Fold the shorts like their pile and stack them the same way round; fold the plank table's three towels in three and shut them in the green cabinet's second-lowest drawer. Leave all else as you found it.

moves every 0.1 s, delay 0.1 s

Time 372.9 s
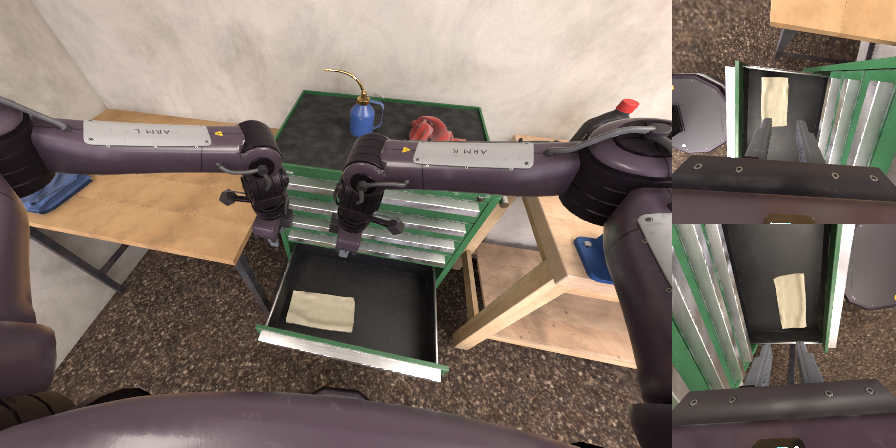C551 R504638338489599512482510402030e576546301 L461638346492599512518490598030e408540304 E506552

B503519503
B504526505
B505532506
B506538506
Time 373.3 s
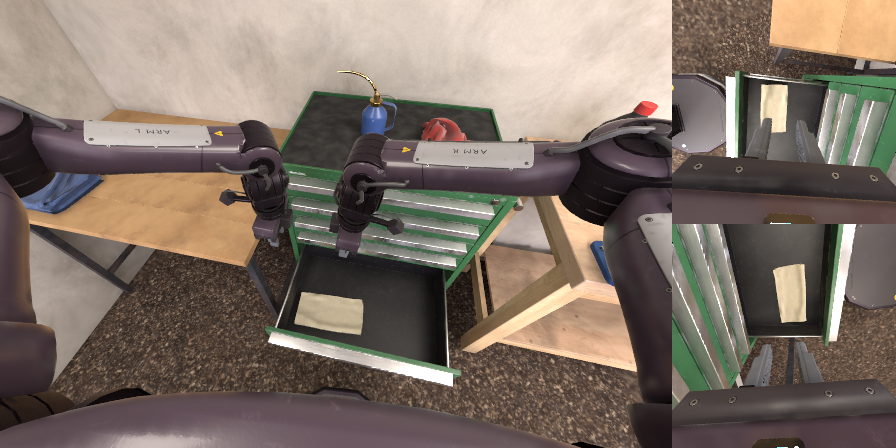C551 R504638338489599512482510402030e577546301 L461638346492599512518490598030e409540304 E506552

B507542507
B507547508
B507551509
B508555509
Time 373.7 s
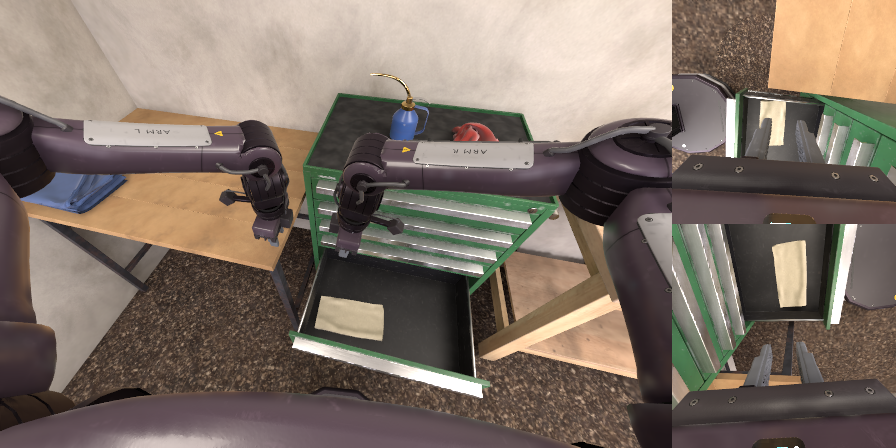C551 R504638338489599512482510402030e578546300 L461638346492599512518490598030e410540303 E506552

B509557510
B509560510
B509562510
B509563511
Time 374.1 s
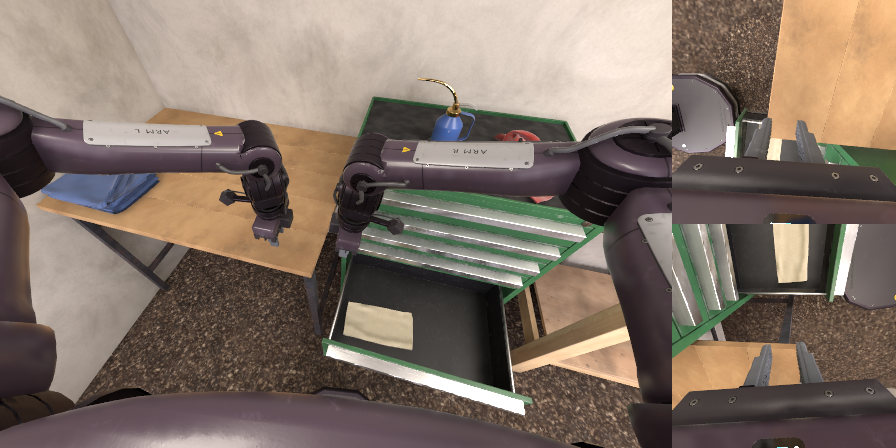C551 R504638338489599512482510402030e579546300 L461638346492599512518490598030e411540303 E506552

B509563511
B509563511
B509562510
B509560510
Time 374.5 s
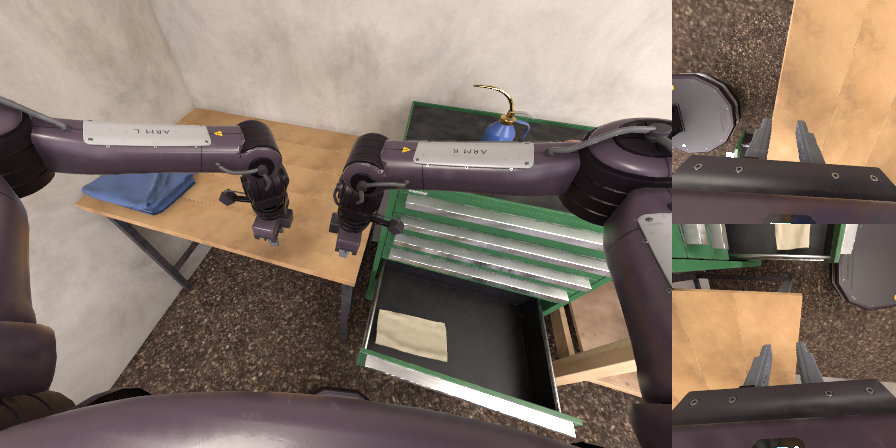C551 R504638338489599512482510402030e580546300 L461638346492599512518490598030e412540303 E506552

B509557510
R502499499 B508555509
B507551508
B507547508
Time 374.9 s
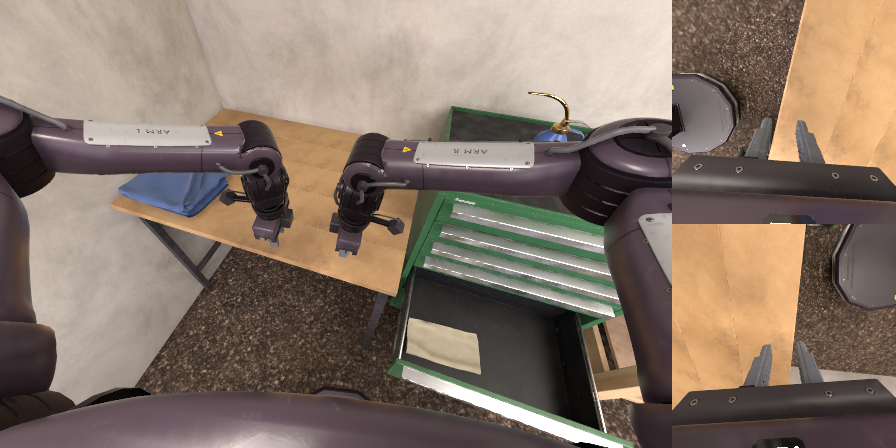C552 R504638338489599512482510402030e579546300 L461638346492599512518490598030e411540303 E506552

B507542508
B506537507
B505532505
B504526504
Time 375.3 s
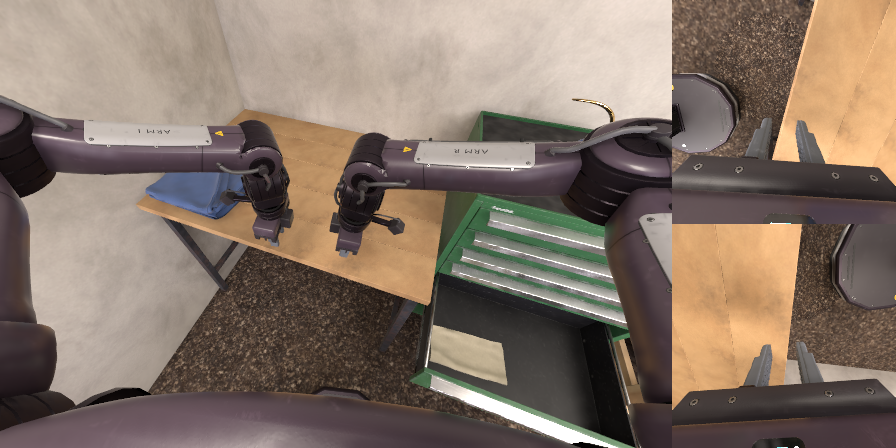C552 R505638338489599512482510402030e579546300 L462638346493599512518490598030e411540303 E506552

B503520503
B502514502
B501507501
B501502501
